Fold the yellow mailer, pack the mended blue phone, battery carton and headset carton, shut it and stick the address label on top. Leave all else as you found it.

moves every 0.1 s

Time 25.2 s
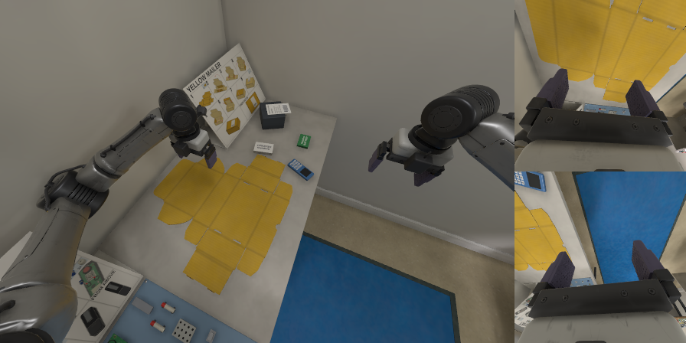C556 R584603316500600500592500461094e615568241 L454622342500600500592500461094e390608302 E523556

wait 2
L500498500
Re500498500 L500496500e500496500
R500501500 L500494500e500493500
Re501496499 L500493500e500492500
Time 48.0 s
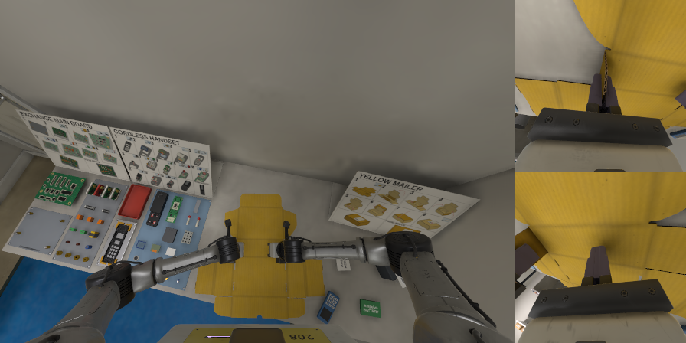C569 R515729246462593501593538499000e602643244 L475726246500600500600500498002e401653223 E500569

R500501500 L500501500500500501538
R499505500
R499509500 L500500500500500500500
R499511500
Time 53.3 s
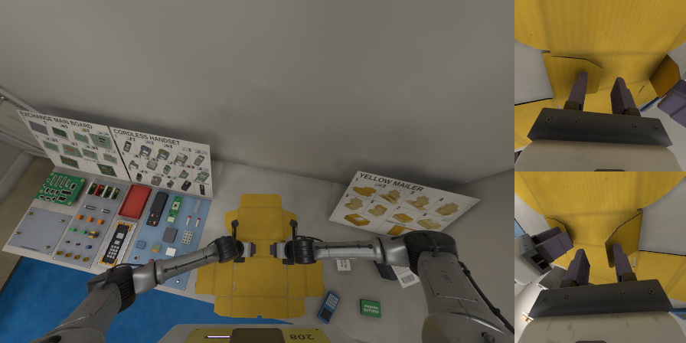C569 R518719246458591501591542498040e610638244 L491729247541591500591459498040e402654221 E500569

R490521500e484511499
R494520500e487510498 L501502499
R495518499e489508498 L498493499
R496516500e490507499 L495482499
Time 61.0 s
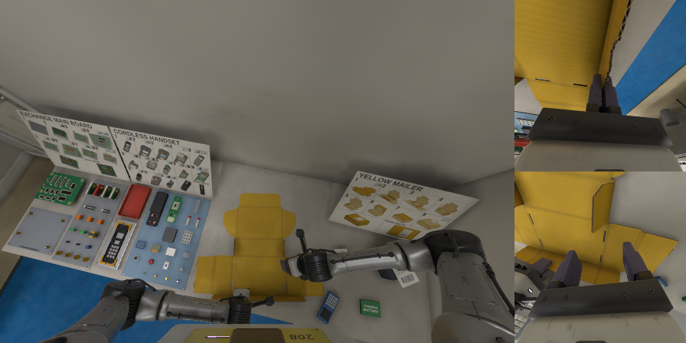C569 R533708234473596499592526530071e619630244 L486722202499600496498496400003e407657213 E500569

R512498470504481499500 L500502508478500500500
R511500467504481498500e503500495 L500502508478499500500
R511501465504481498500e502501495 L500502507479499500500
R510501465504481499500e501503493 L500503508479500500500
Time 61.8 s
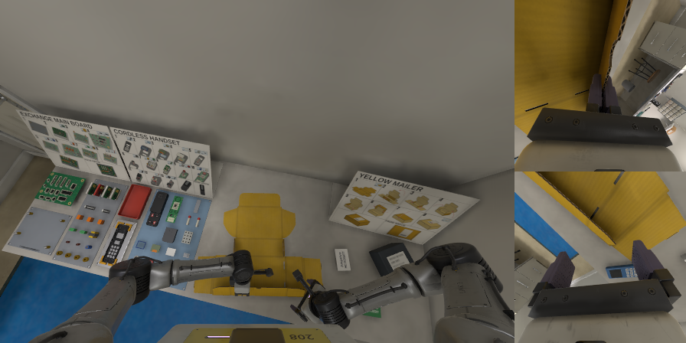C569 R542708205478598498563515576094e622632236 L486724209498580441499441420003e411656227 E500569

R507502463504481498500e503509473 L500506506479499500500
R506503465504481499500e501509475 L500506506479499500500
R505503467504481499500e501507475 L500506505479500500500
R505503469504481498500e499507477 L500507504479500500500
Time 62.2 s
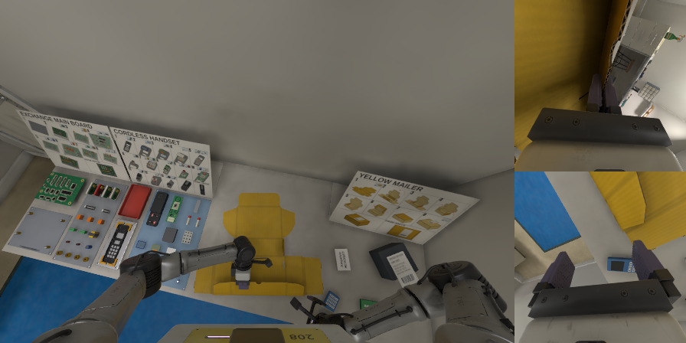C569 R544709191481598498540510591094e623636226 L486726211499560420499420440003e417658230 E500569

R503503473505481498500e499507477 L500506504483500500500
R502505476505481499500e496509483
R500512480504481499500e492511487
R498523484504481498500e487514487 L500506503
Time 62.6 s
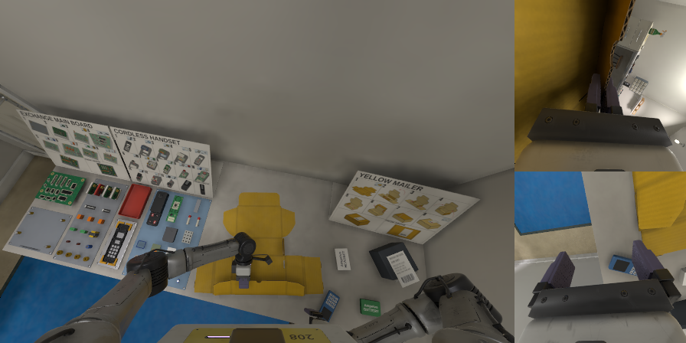C569 R544713181483599500514503599094e621639219 L486726211499551414499414449005e422658231 E500569

R497535490504484498500
R498545497502491499500
R500538503501496500500
R501520503
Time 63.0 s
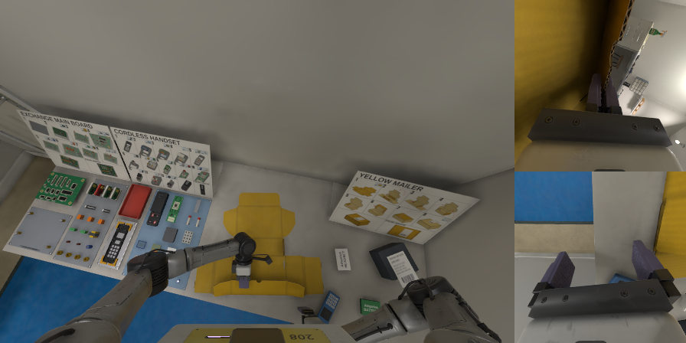C569 R543729179484599501501500600094e614645216 L486727211499551414499414449004e422658231 E500569

L500503501501500500500
L500502500505501500500
L500500499508501500500
L499499497508501500500
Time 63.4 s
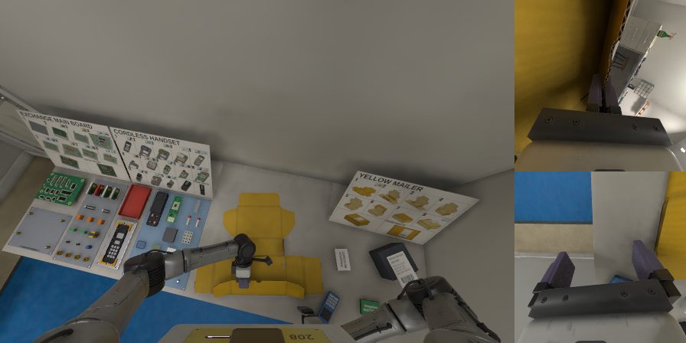C569 R543729180484599501502500600094e613645216 L486727211499559419499419441003e420658231 E500569

L499498496509500500500
L500497496510500499500
L500497496510500499500
L500497496510500500500
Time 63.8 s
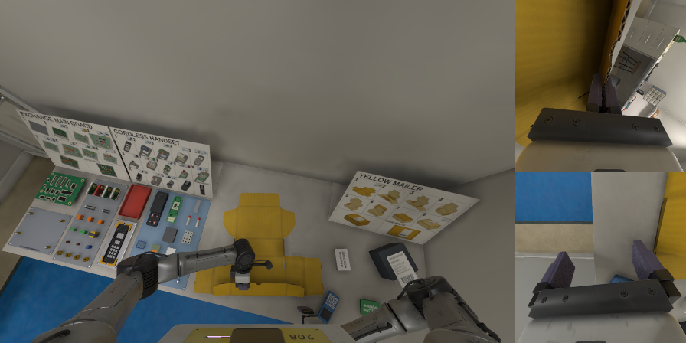C569 R544729180484599501502500600094e613645216 L486725210499570428499428430003e415657229 E500569

L500497496510500500500
L500498496510500499500
L500498497510500499500
L500498497510500499500
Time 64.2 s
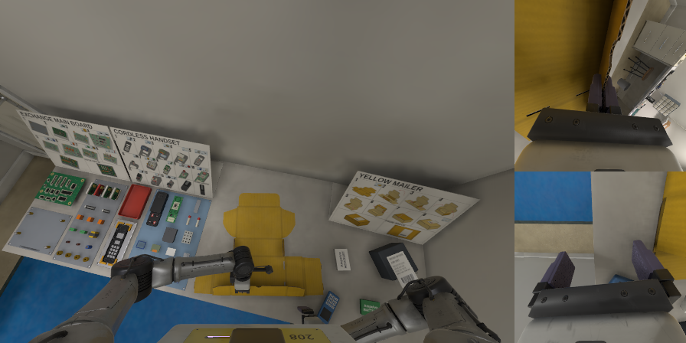C569 R544729180484599501502500600094e613645216 L486724209499580440499440420003e412656228 E500569

L500497496510500500500
L500498496510500500500
L500498496510500499500
L500498496510500499500
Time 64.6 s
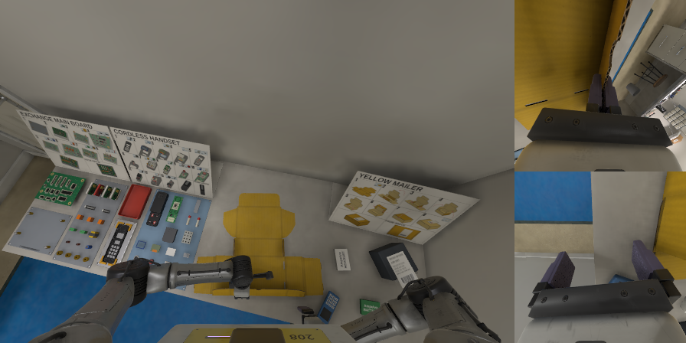C569 R544729180484599500502500600094e613645216 L486723207499588452499452412003e410656226 E500569

L500498496510500500500
L500499496510500500500
L500499496510501499500
L500498496510501499500
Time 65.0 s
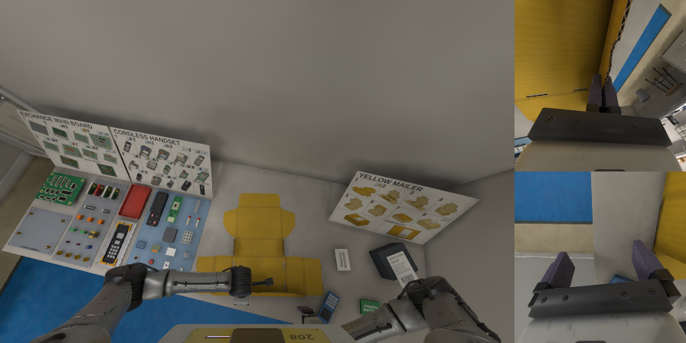C569 R544729180484599500502500600094e613645216 L486723206499594466498466406003e408656223 E500569

L500498496510500500500
L500499495510500500500
L500500495510500499500
L500499496510500499500
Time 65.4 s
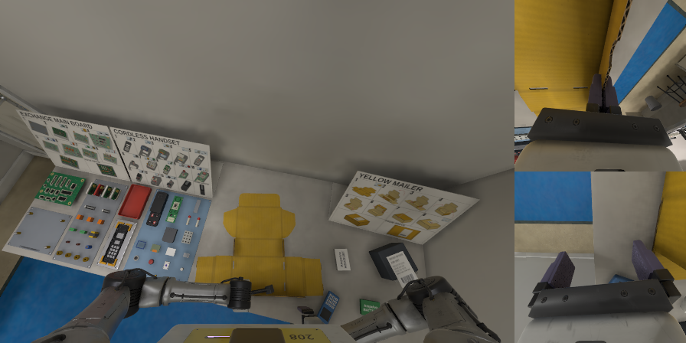C569 R544729180484599500502500600094e613645216 L486722204500598480498480402003e407656219 E500569

L500499496510500500500
L500500496510500500500
L500500495510500499500
L500500495510500499500
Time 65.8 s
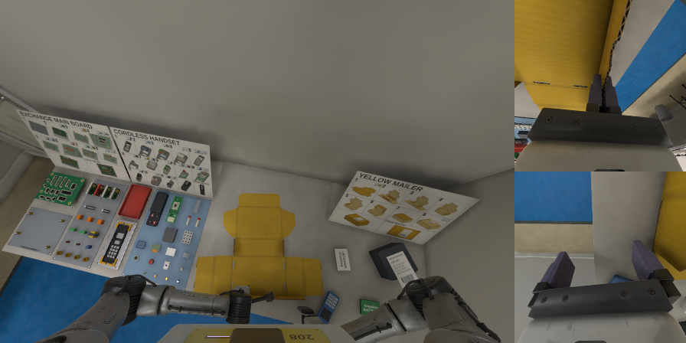C569 R544729180484599500502500600094e613645216 L486722202500600495498495400003e407657216 E500569

L500499496508500500500
hold
hold
hold
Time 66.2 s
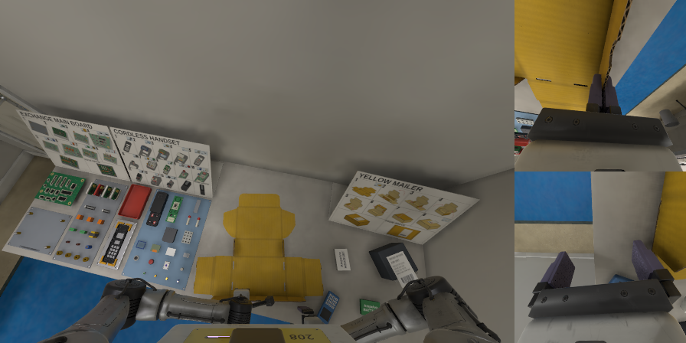C569 R544729180484599501502500600094e613645216 L486722202500600500498500400003e407657213 E500569

hold
R499500510
R498500522
R498500530e501496520
R497500529
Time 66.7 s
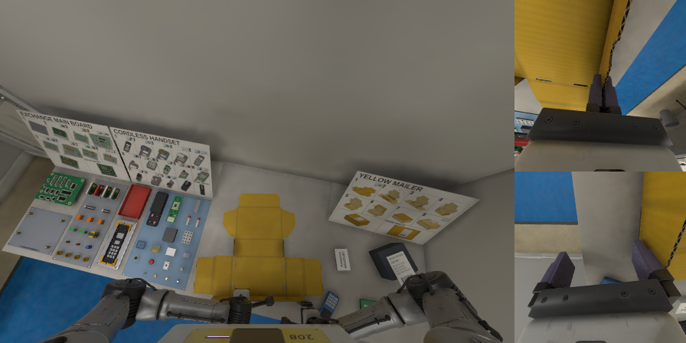C569 R543729187484599500502500600094e614644220 L486722202500600500499500400003e407657214 E500569

R492500526
R485500523
R478500518
R474500513
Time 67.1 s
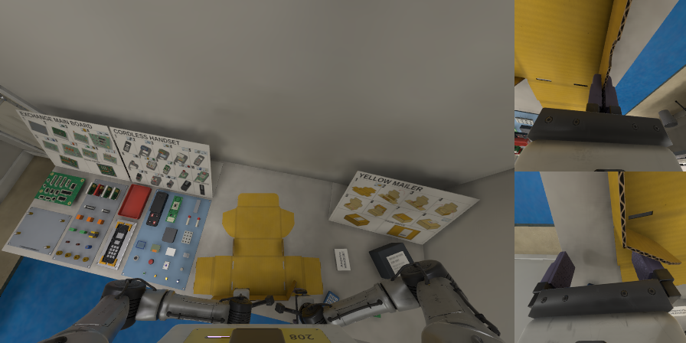C569 R538729196484599500502500600094e611645226 L486722202500600500499500400003e407657213 E500569

R474500512e480509511
R475500514e480508513
R472500511e478510510
R470500505500500500460
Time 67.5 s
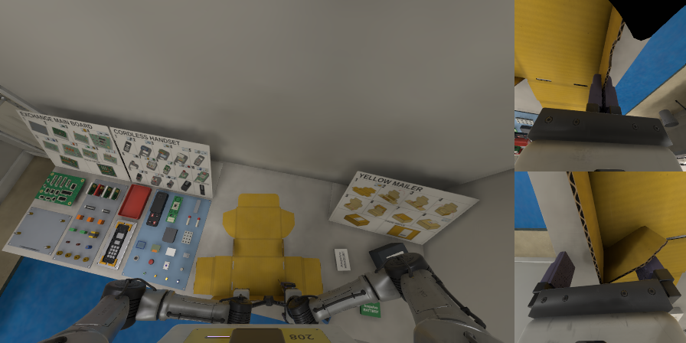C569 R527729201484599501502500600094e602649230 L486722202500600500499500400003e407657213 E500569

R473500502500500500460
R480500505500500500460
R490500505
R497499503500500500460
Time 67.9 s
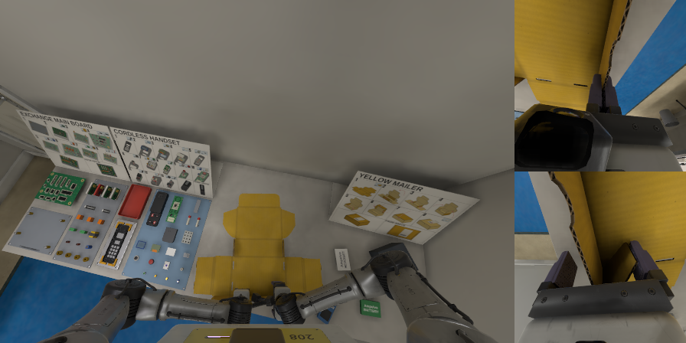C569 R518729203484599501502500600081e595652231 L486722202500600500498500400003e407657213 E500569

R500500499500500500460
R501500498500500500460
R501500499500500500460
R501500500500500500460
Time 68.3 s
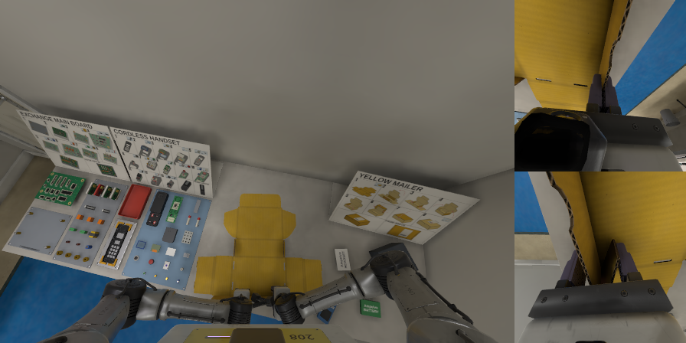C569 R518729203485599501502500600045e595652231 L486722202500600500498500400003e407657214 E500569

R500500500500500500463
hold
hold
hold
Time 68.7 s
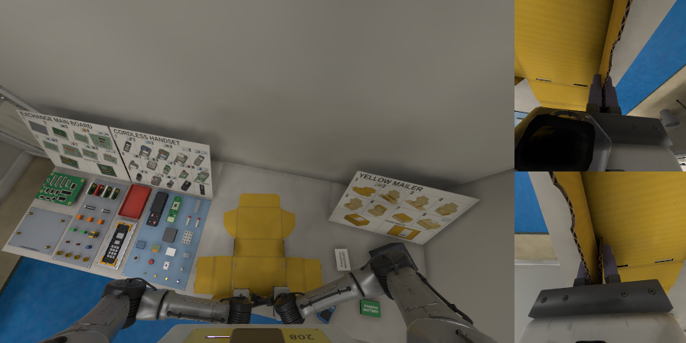C569 R518729202485599501502500600011e595652231 L486722202500600500498500400003e407657214 E500569

hold
L500500500500501500514
R500500500499500500496
R500500500499499500504
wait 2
R500500500500500500500
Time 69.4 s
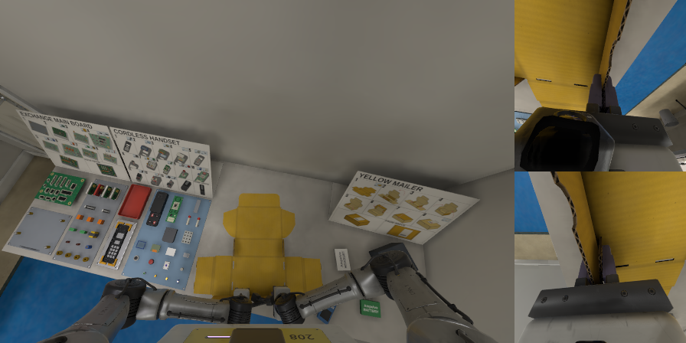C569 R518729203485599500502500600011e595652231 L486722202500600500499500400003e407657214 E500569

hold
hold
L500501500500500500500
hold
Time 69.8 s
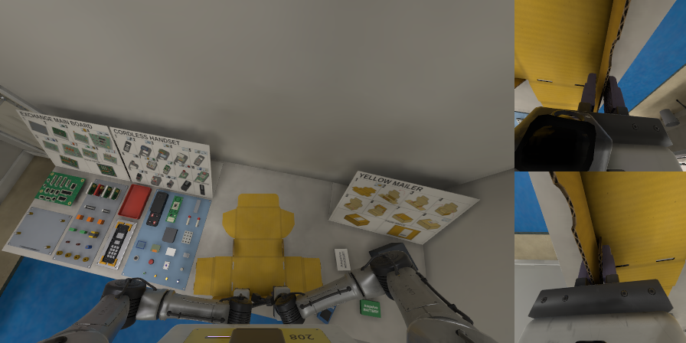C569 R518729203484599501502500600010e595652231 L486722202500600500498500400017e407657214 E500569

L499497500500500500540
L493482499500500499540
L485468496500500497540e477490502
L474473483500500494540
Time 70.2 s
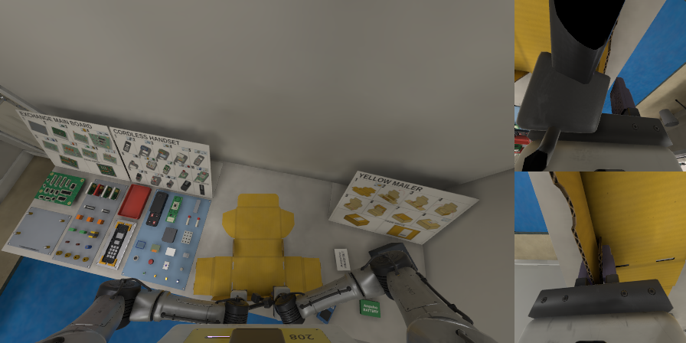C569 R518729203485599501502500600010e595652231 L483715201502600500498500400043e403655214 E500569

L467487470500500492540
L463497461500500491540
L463501462500500491533
L463511468
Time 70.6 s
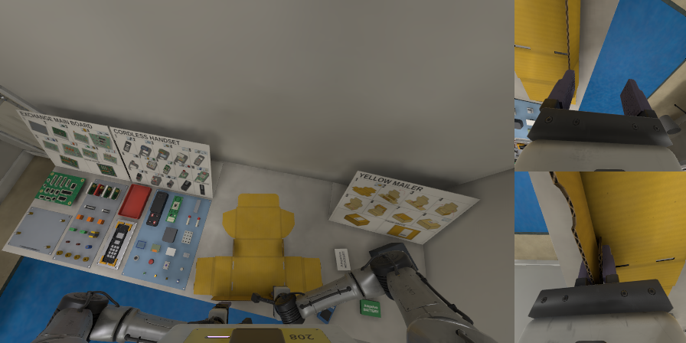C569 R518729203485599501502500600010e596652231 L469712188514599500498500400079e386646207 E500569

L465524475
L476538487500500499500e495496498
L487544498
L495531512
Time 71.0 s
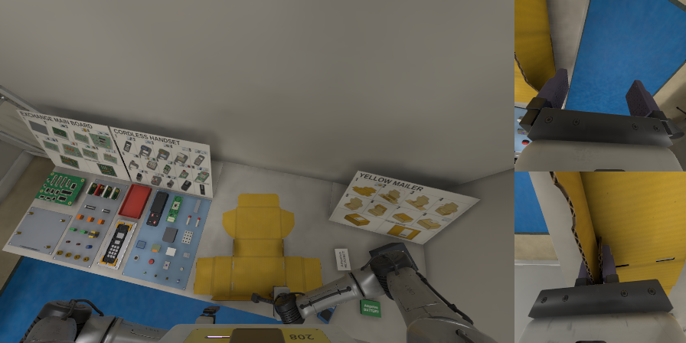C569 R518729203485599501502500600010e596652231 L459726181516599500498500400094e382643204 E500569

L497512520
L499501526
L502499528
L510499527
